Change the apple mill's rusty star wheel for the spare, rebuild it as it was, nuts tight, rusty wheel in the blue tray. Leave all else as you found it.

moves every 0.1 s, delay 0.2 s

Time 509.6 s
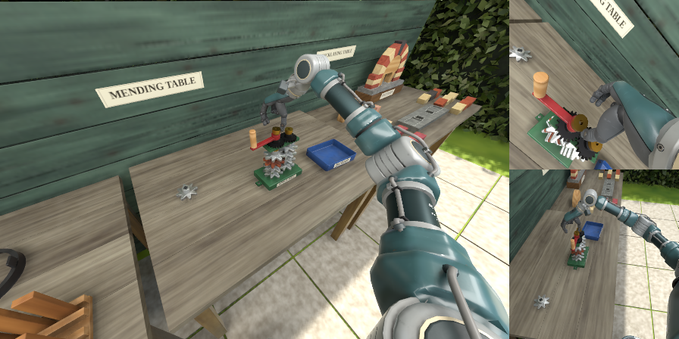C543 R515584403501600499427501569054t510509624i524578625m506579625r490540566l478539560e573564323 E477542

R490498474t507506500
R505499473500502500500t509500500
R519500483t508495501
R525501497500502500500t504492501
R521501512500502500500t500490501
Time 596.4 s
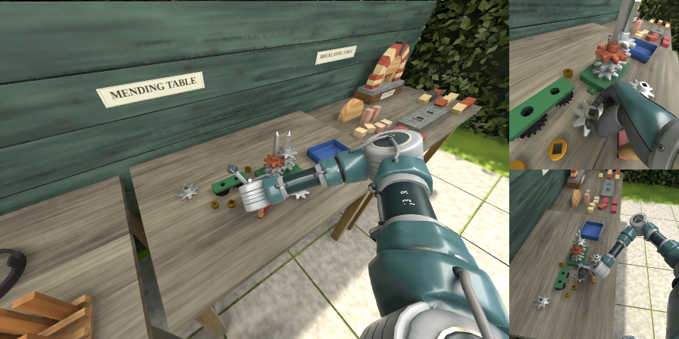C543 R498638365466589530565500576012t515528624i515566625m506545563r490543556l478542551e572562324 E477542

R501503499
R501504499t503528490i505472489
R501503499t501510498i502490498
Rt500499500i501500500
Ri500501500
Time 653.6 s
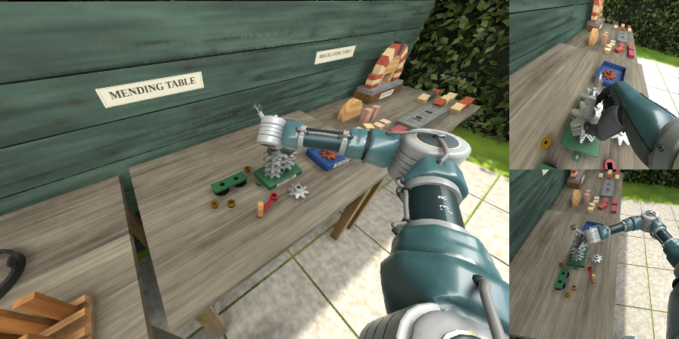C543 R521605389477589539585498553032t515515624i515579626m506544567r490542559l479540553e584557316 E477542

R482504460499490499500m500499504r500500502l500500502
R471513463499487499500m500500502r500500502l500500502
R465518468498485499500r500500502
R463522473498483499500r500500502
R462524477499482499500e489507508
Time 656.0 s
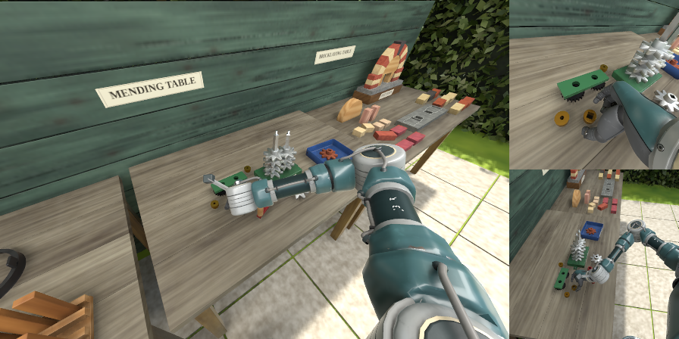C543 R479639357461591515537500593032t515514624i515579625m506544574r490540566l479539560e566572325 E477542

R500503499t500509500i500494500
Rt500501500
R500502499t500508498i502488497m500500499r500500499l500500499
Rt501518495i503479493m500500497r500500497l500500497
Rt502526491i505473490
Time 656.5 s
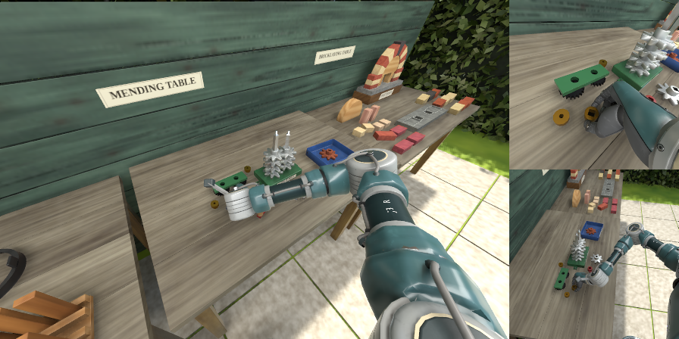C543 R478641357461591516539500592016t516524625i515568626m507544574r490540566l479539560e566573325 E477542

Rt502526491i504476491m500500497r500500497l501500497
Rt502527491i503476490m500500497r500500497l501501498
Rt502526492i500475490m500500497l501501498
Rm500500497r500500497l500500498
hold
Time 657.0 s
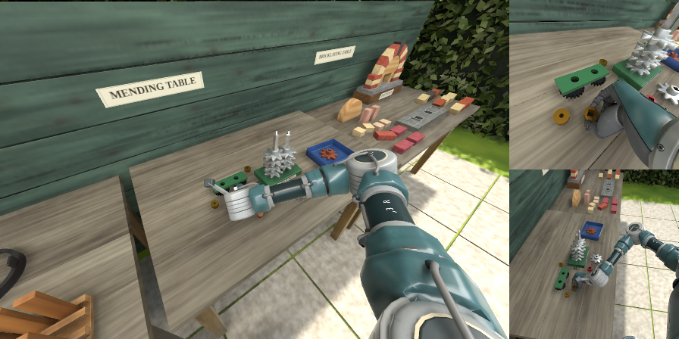C543 R478642357461591516539501592013t516525624i519564625m507544569r490540562l479540556e566573325 E477542

Rt503526492m500500497r500501497l500500498
R500499499
R500491499m500500497r500501498l500501498
R501479500501501499500e503489501
R505464503501503500500t503519495i499482494m500501498r500501498l500501498e505480501
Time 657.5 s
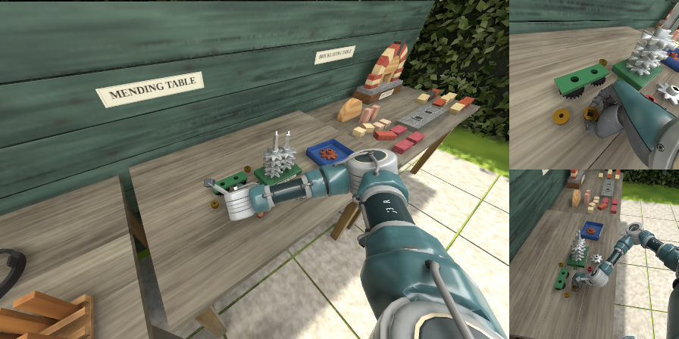C543 R478641357461591516539501592013t516525624i519564625m507544565r490541558l478540553e566573325 E477542

R509456506500506500500t503511498i497489497
R515451512500508500500t504514497i499486496r500501499l500501499
R519450515500509499500t503517496i502484495r499502499
R522451518500511499500t501519495i503483495e511477496
R523453520500513500500t500521494i503480493e511478496
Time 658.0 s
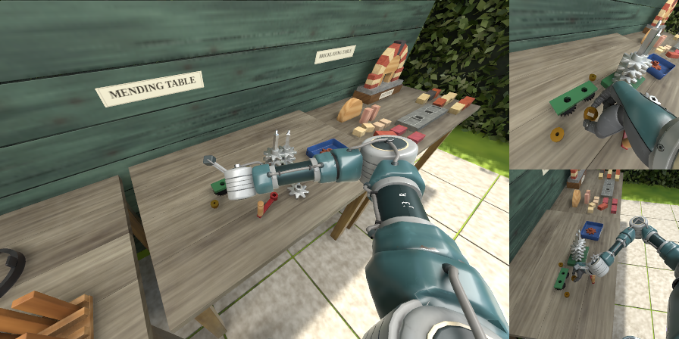C543 R484619362464591520549500587014t519525624i515565625m507545563r490542556l478542551e571562324 E477542

R524454521500515500500t500522493i504478492e508481496
R526456522500515500500e507483496
R526457523500515500500t500521494i504479493e504484497
R527457524501515500500e503484497
R529459524501515500500
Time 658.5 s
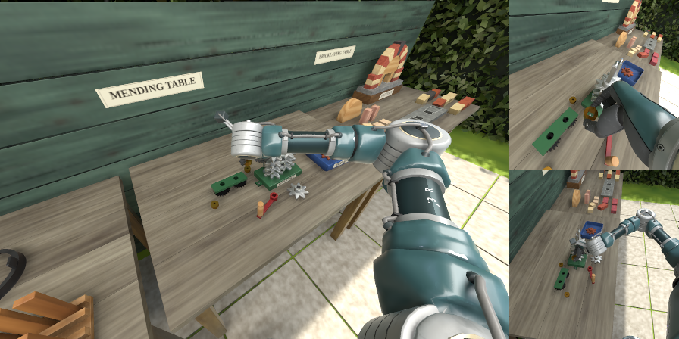C543 R497597374470591528569500573014t518526624i516565626m507545563r489543555l478542551e575553322 E477542

R530461525500514499500
R531466526500511499500
R529471526501509500500
R526482522501507500500
R520492517501505500500e505498497
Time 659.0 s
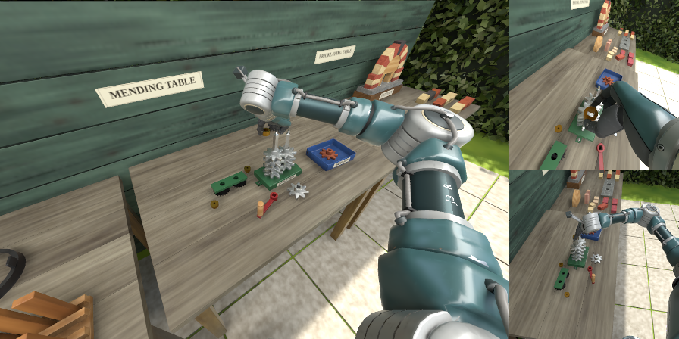C543 R513578387477591535583500556014t518526624i517565626m507545563r489543555l478542551e577547320 E477542

R513504511501503500500e502500499
R507511506500502500500
R503510501
R500503499501501500500
R499499498
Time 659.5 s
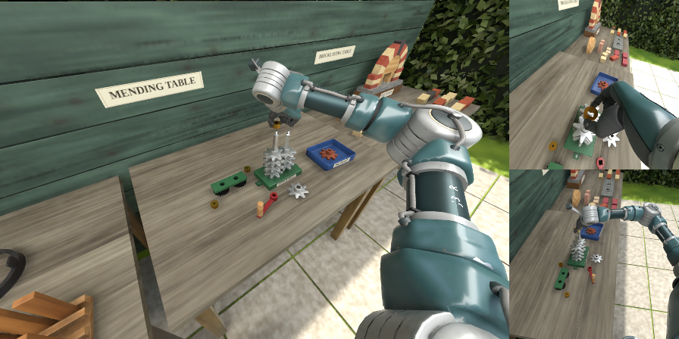C543 R520580393479591536586500551014t518526624i517565626m507545563r489543555l478542551e578547320 E477542

hold
hold
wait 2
R500502498499498498500
R500504498499497497500
R500507498499497498500
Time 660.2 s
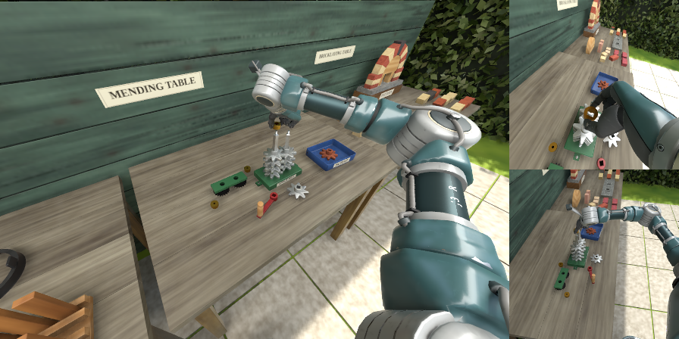C543 R520580393479591537586499551014t518526624i517565626m507545563r489543555l478542551e578547320 E477542

R500509498500497498500
R500511498500498499500
R499512498
R499511499
R499510499
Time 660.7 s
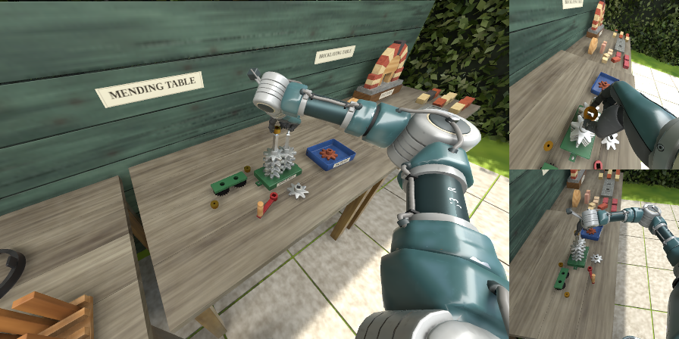C543 R520585393481592534584497555014t518526624i517565626m507545563r489543555l478542551e579549319 E477542

R500506498
hold
hold
hold
R499506499
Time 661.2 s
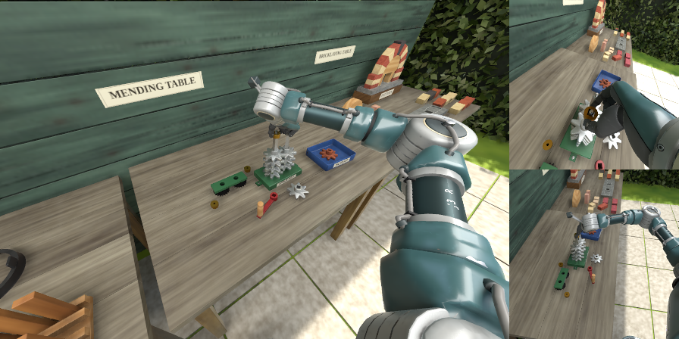C543 R520589393481592534584497555014t518526624i517565626m507545563r489543555l478542551e579551319 E477542

R499515499
R499523499
R500524498e501507500
R500522498e500504500
R500517498
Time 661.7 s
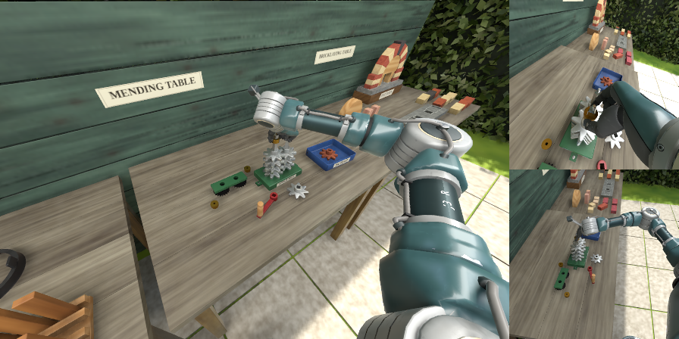C543 R520597393481592534584497555014t518526624i517565626m507545563r489543555l478542551e579554319 E477542

R499513499t500520494i502479493
R499508499
hold
R500501498
Rt500518495i502480494
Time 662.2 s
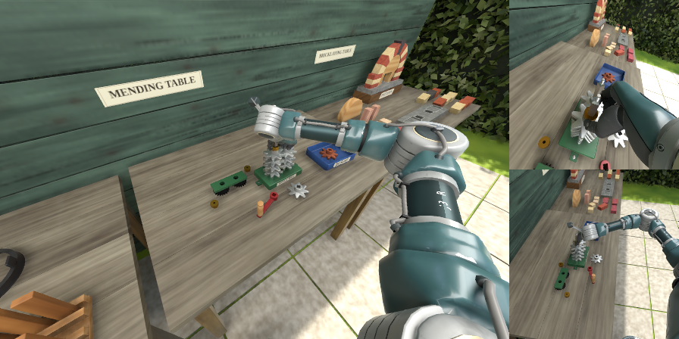C543 R520603393481592535584497555014t517526624i516565626m507545563r489543555l478542551e579554320 E477542

Ri502481494
Rt500513497i502486496
Rt500504499i501495499
R500499498t500499500i501500500
Rt500499500i500501500
Rt500499500i500502500
R499499499t500498500i500502500
R500498498t499495500i500507500m500500502r500499501l500499501
R503495492t498490500i500511500m500499506r501497503
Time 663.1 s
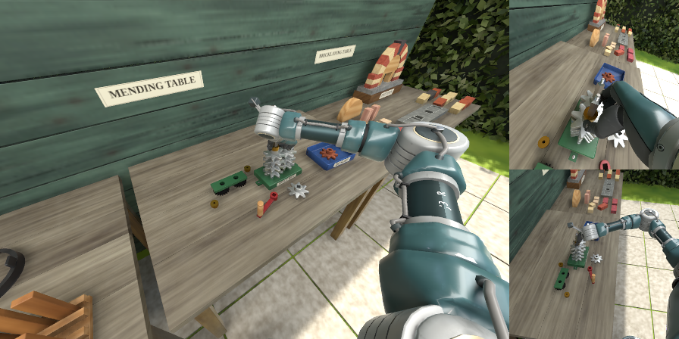C543 R520603393481592534584497555018t518523625i515568626m507545563r489543555l478542551e579554320 E477542

R509493485500498500500t498489500i500513500m500498507r500499505l501498505
R517497477500495500500t499493500i500509499m500499507r500499504l501499504
R524505473500490501500t499497500m500500506r500499507l501499506
R527515474500486501500r500499505
R526522478500483502500r500500504l501499504
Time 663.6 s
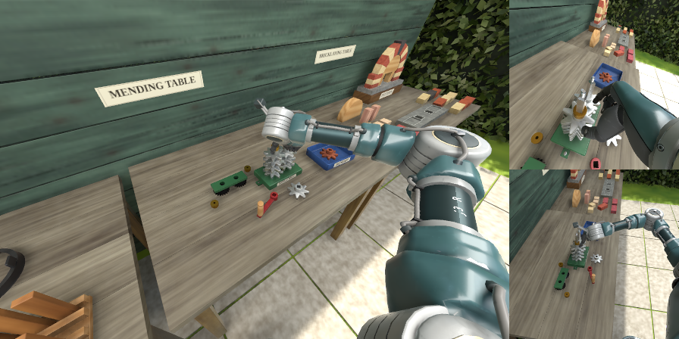C543 R526602385478592533580498560036t516512625i515582625m507543572r490541562l478540556e589555313 E477542

R522526482501482502500r500500502
R519526485501481502500
R518527487500481502500
R518529488500482502500
R517534488500483502500
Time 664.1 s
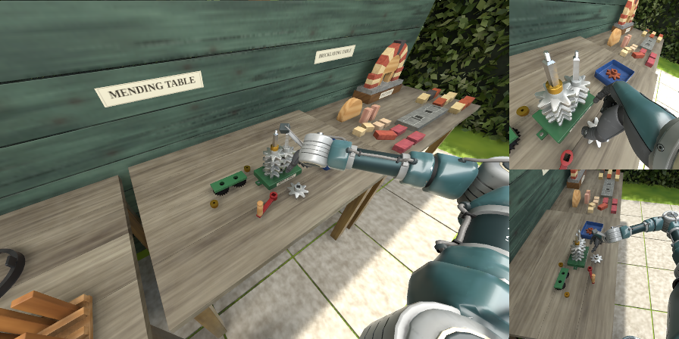C543 R537615376466591524557500582036t515511625i515582625m507543574r490540566l479539560e606559295 E477542

R516536489501485502500
R511531493501489501500
R505522495500493501500
R501511498
R500504499500499500500
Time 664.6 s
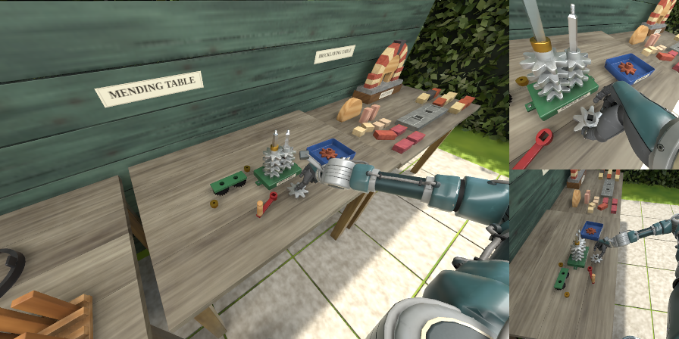C543 R543631372459590516536501593036t515511625i515582625m507543574r490540566l479539560e611560286 E477542

hold
hold
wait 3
R499506499501503500500t500505500i500494500
R499513498501505500500t500511500i500489500
R499513498501506500500t500511500i500488500
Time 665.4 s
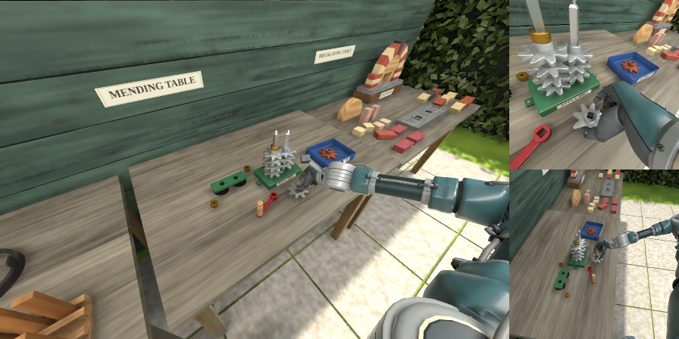C543 R544632372458590515536501593036t515512625i515582625m507543574r490540566l479539560e610560287 E477542

R500508499501505500500t500511500i500489500
R499503499500503500500t500510499i500489500
Rt500502500i500498500
Rt501508497i502491497m500500499r500500499l500500499
Rt503522492i504477491m500500497r500500497l500500498
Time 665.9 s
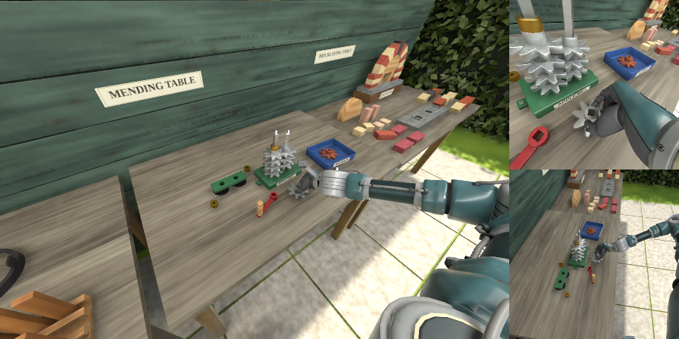C543 R544637372460589519543500590015t515526625i515568626m507543574r490540566l479539560e609561289 E477542

Rt504535485i506465484l501500497
Rm500500497r500500497
Rt504535485i506465484m500500497r500500497l501501497
Rm500500497r500500497
R500499499t503529489i505471489m500500497r500500497l500500498
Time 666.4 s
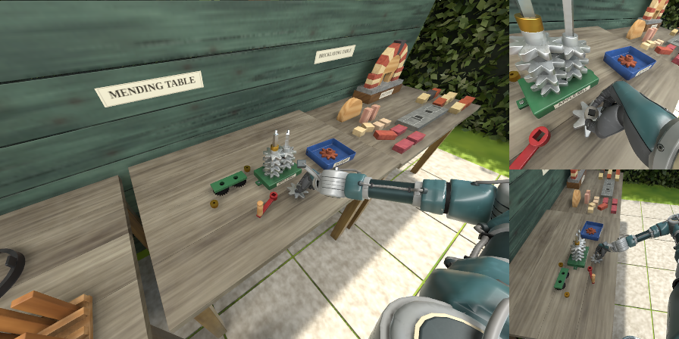C543 R543637372460589519543500590012t515528624i515566624m507544570r490540562l479539556e609561289 E477542

Rt502521493i503479493m500500497r500500497l500500498
Rt501515496i502484496m500500497l500500498
R500498499t502515496m500500497r500501497l500501498
R500491498i503484495m500500497l500501498
R499480498
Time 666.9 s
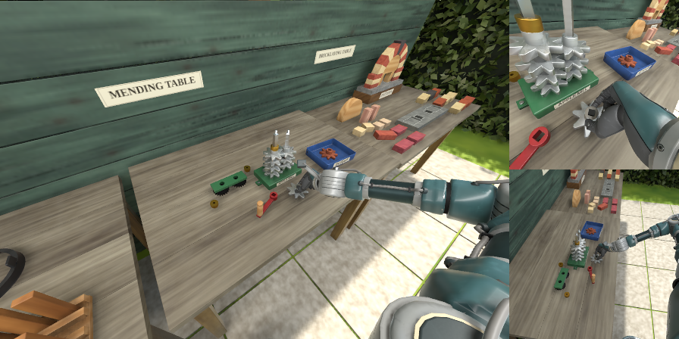C543 R544637372460589519543500590013t515526624i515566625m507544565r490540558l479540553e609561289 E477542

R498465500t502519494i503482494m500501499r500501499l500501499
R498453501500499500500t503523493i503479493r499502499
R498446503t503527491i504476491
R497444505500498500500t504530489i505472489l500501500
R496444509t504533486i505469486r500501500
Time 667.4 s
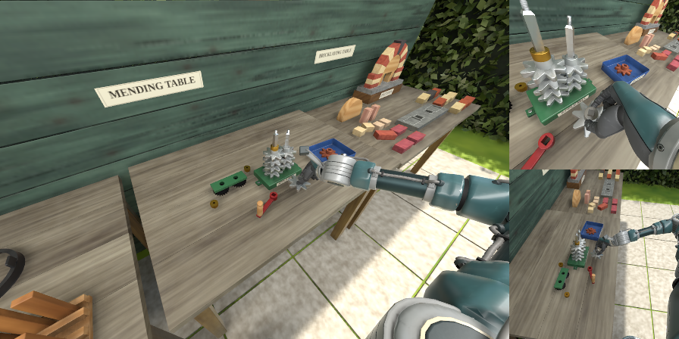C543 R543619372460590519543500590013t515526624i516566625m507545563r490542556l478541551e611559285 E477542

R495444512500498500500t505537484i507466484
R492445516500498500500e493493513
R491447520501497500500t504536484e489491518
R489450525
R488454528500498500500
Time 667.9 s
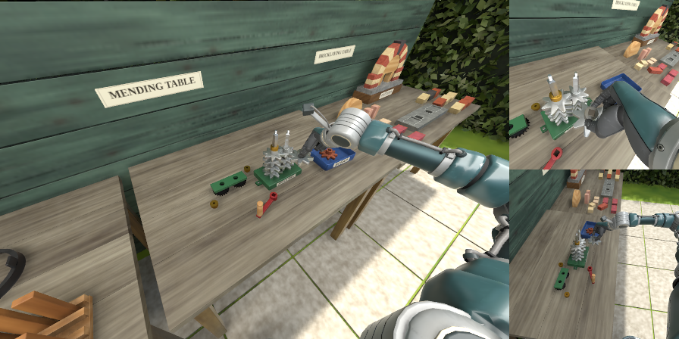C543 R540593380459590517539500592013t515527624i515566625m507545563r490543556l478542551e609557289 E477542

R486461533500498500500
R486470535e476486528
R487485532
R490497525501500500500
R493510515
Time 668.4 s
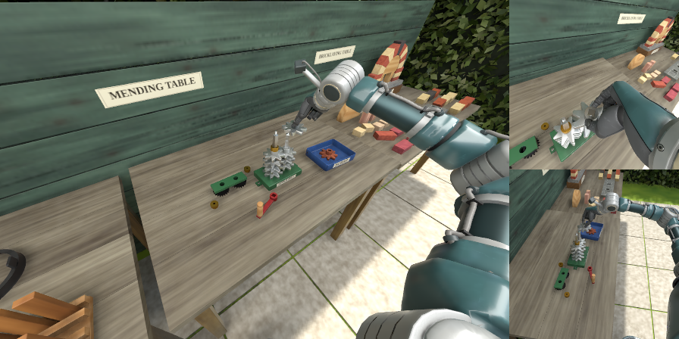C543 R534575397459590516537500593013t515527624i515566625m507545563r490543556l478542551e598551303 E477542

R497514508
R499510502
hold
hold
hold
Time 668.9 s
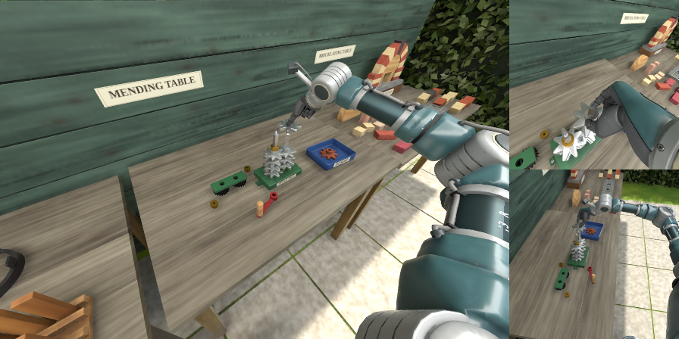C543 R532581402458590516536500593013t515527624i515566625m507545563r490543556l478542551e596552306 E477542

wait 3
R500499498501497500500
R500501499502495500500
R501504499502495500500
R500507499501496501500
R500510498501497500500
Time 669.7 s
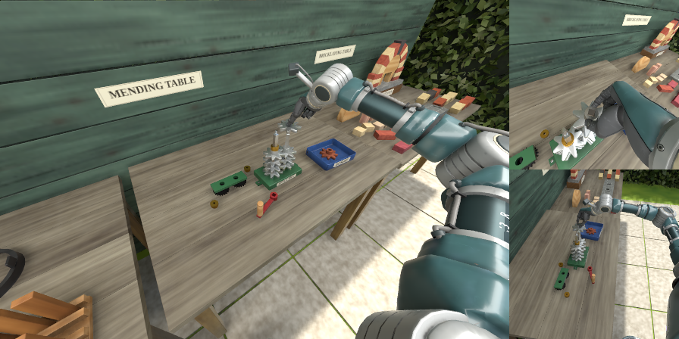C543 R533581402458589516532498595013t515527624i515566625m507545563r490543556l478542551e596552305 E477542

R499511498
R499511498
R499511498
hold
R500501499
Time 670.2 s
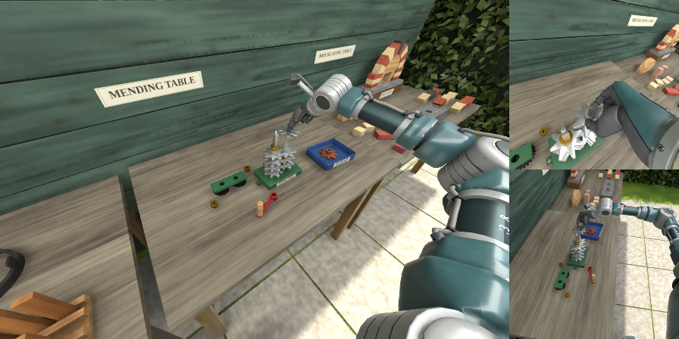C543 R533587402457589515529498596013t515527624i515566625m507545563r490543556l478542551e597554305 E477542

hold
hold
R499505498
R499513498
R500521498
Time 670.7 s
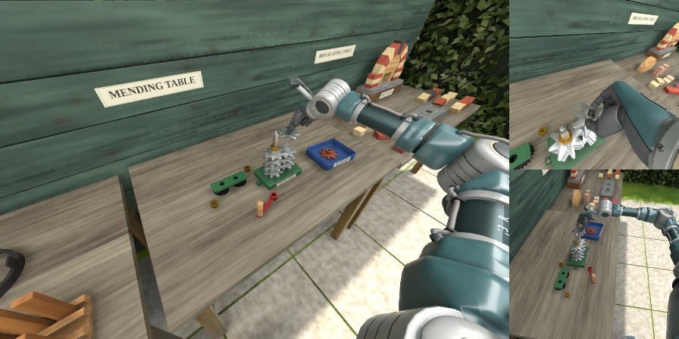C543 R533589402457589515529497596013t515527624i515566625m507545563r490543556l478542551e597555305 E477542

R500523499
R500521498
R499516498
R499510498
R499507499
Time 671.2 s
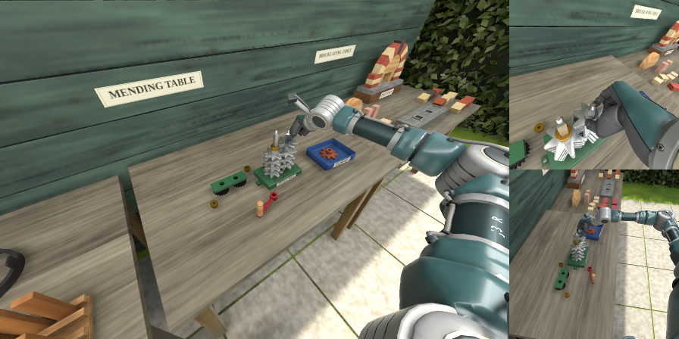C543 R533601402457589515529498596013t515527624i515566625m507545563r490543556l478542551e598557304 E477542

hold
hold
hold
Rt502527490i505473489
Rt501510498i502490498
Rt500499500i500501500
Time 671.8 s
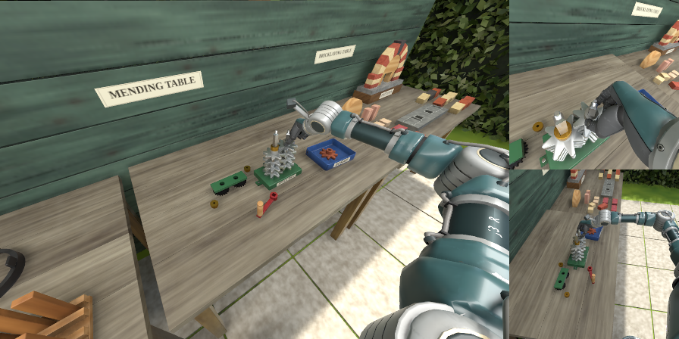C543 R533603402457589515529498596012t516528624i515566625m507545563r490543556l478542551e597558305 E477542

R499499498500500500500t500499500i499501500
Rt500499500i499501500
R501499498t500498500i500501500
R509495496t500494500i500505500m500500502r500499501l500499501
R516490493t500492500i500508500m500499506r500500503l500500503
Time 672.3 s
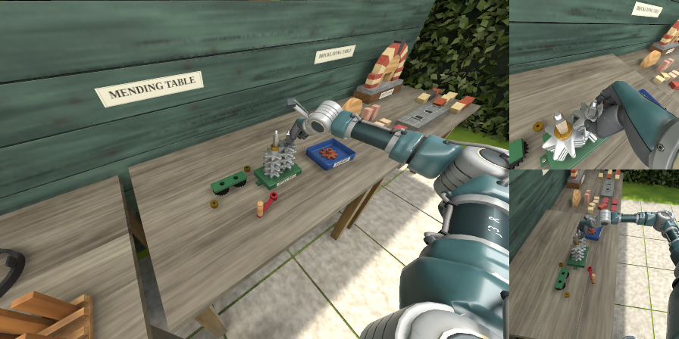C543 R533603402457589515529498596017t516525624i515569625m507545563r490543556l478542551e598558305 E477542

R520487491t500495500i500506500r500499504l500499504
R517488492i500502500m499500506r500498507l501498506
R510493495i500499500m499500506
R503497498r500499504l500500502
Rt500501500m500500502r500500502l500500502
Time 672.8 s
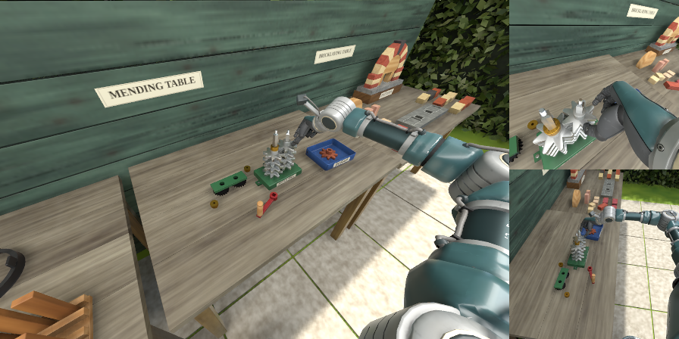C543 R540598399457589515529498596026t515518624i515576625m506544570r490541562l478540557e602557300 E477542

Rm500500501r500500502
Rl501500501
R500499498t499497501i500504501m500500505r500500502
Rt499487502i501515502m499502520r500498512l501499504
Rt500477501i503523500m498522542r498512541l501499525
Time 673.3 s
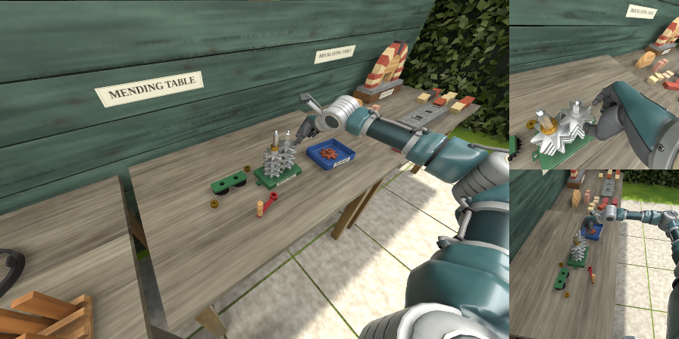C543 R541598399457589515529498596026t515518624i515576626m506543575r490540566l479540559e602557299 E477542

Rt500474498i503523498m498555545r496539553l497522546
Ri502516497m499553529r497564540l491556540
Ri504508498m500539509r500548516l492559519
Rt500496499m500518500r501525501l495541497
Rr501512498l500517494
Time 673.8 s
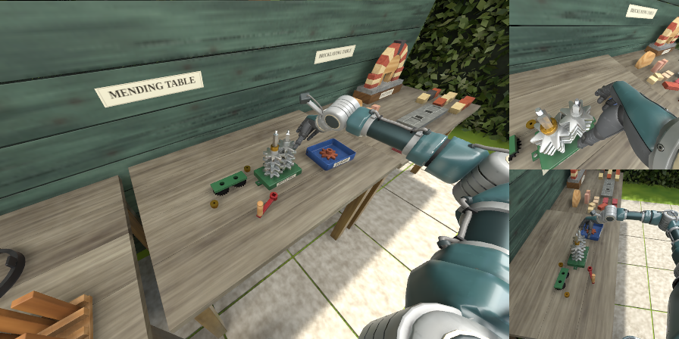C543 R541598399457589515529498596096t515489623i519605624m504598626r487595624l472586609e602557299 E477542

R499497499t500502501i500498501m500498499r500503498l501496502
R498489498500498499500t500508501i500492500m500490499r500494499l501495503
R497479498500497499500t500512501i500489500m500489499r500490499l501492503e498493501
R492468497500495497500t500513501i500490500m500490500r500490500
R485463494501493496500t500510503i500499501m500499501r500497500l500501500
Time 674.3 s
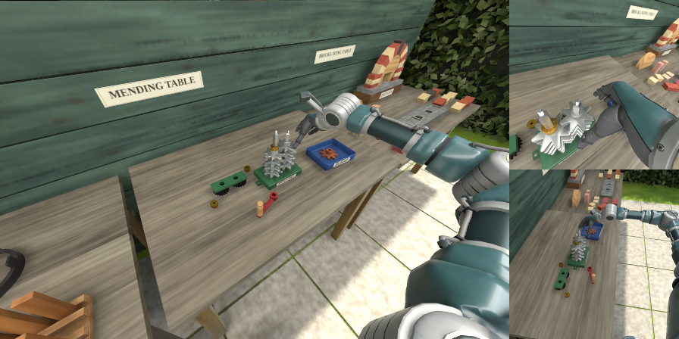C543 R540594399458589514527498596087t515494624i521595626m504597625r488596622l472594607e602556299 E477542

R472467491501492495500t500495499i500498500m500498501r500498500l499501500
R463478488501491495500t500496498m500497500r500499500
R453493486501488493500t500502498i500499499
R450507485501486492500t500506500i500498500e482496518
R450517485500485491500t501523500i500487500m500493499e481498518
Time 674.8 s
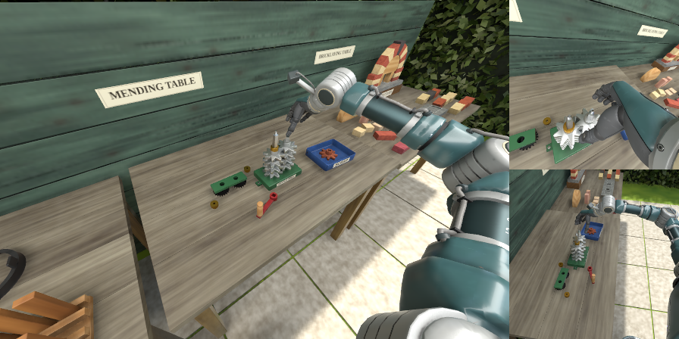C543 R526582395464593509511494599076t515500625i521591625m504591625r488591622l472592608e597553305 E477542

R453521486501484491500t500501500i500499500m500501500e481499517
R456525487501484491500t500507499i500497500m500498500
R458527487501483491500t500490499i500507500m500503501
R460530487501483491500m500502500
R461532488501484491500m500502500
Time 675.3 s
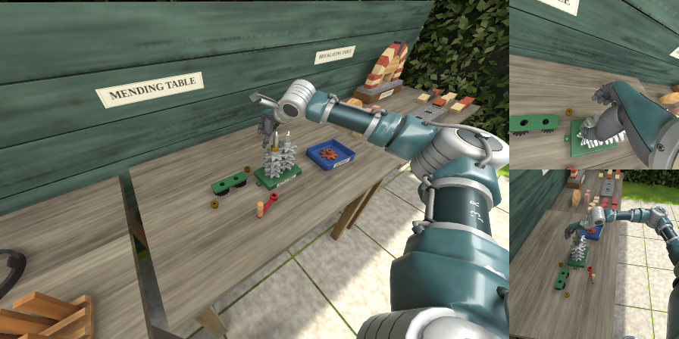C543 R503594388478597502482494598062t515510625i521586626m504588625r488591622l472592608e586553315 E477542

R461534488501485491500e473507517
R461537488501485492500e472508516
R463540489501486493500e472510515
R466542489501488494500e472513513
R470542490501490495500e474514511
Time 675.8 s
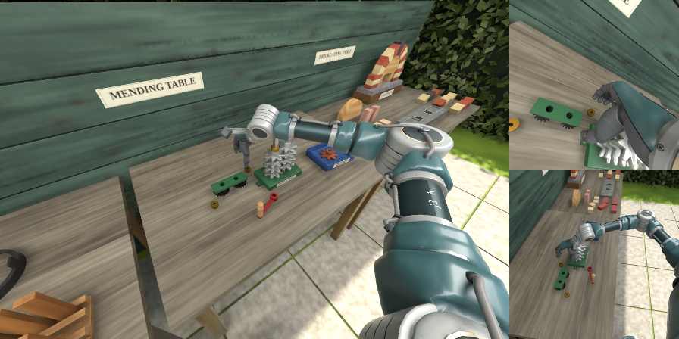C543 R484612383493600499456498590071t515504624i521590626m504590625r488591622l472592608e573557323 E477542

R476541491501492495500
R485533495501494496500
R492522497501496498500
R497511498
hold
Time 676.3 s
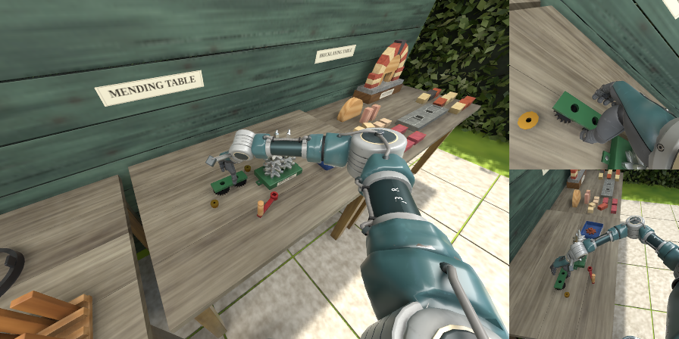C543 R475630380500600500444501583071t515504624i521590626m504590625r488591622l472592608e563562327 E477542

hold
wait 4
R500506499500501500500t500505500i500496500m500494500r500495500l501495501
R499513499500502500500t500511500i500490500m500489500r500489500l501489501
R499514499t500512500i500489500m500488500r500488500l500488500
R499509500501502500500t500511500i500489500m500488500r500488500l500490500
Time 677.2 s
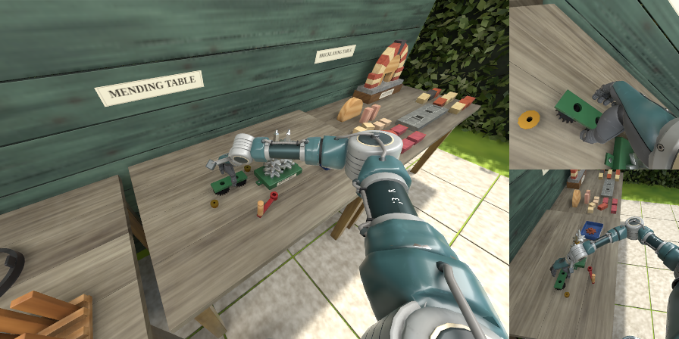C543 R474632380500600500444500583066t515506625i521588626m504587625r488588622l473588609e562564327 E477542

Rt500510500i500488500m500489500r500488500l500491500
Rt500509500i500494500m500495500r500495500l500495500
R500500498t500499500i500499500m500499500r500499500l500495500
Rt501518496i500492498m500496498r500498499l500498500
Rt502534489i500482495m500491496r500495499
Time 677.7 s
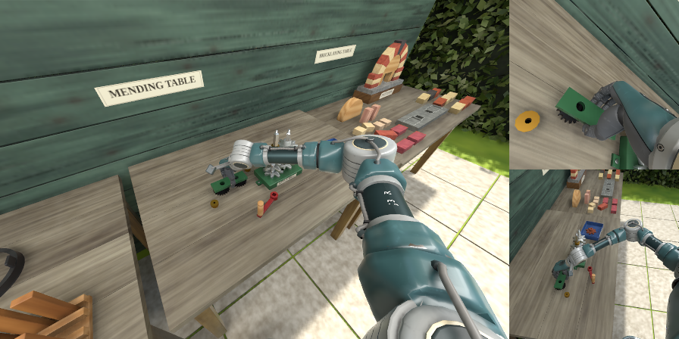C543 R474636380500600500446500584043t516516625i521574626m504574626r488574622l473573609e561566327 E477542

Rt504546482i499476492m500487495r500494498
Rt503544483i499476493
Rt503545482i499473492m501485496r500494499l500497500
Rt503544482
Rt502543483i500474492
